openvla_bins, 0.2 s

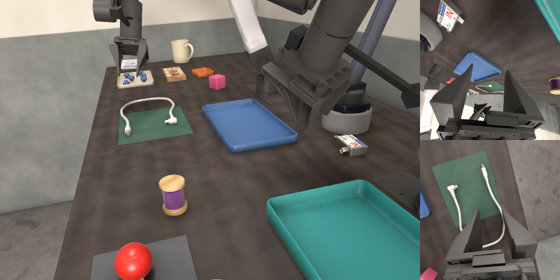R -207 -172 777, -2 100 -1, -99 -2 -15, 42. L 170 -36 497, -14 59 80, -74 48 -48, 63. Camera 1037, -6 -90 -44

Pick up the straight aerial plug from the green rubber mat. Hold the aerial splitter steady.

123 142 109 139 125 122 143 142 125 135 119 151 142 214
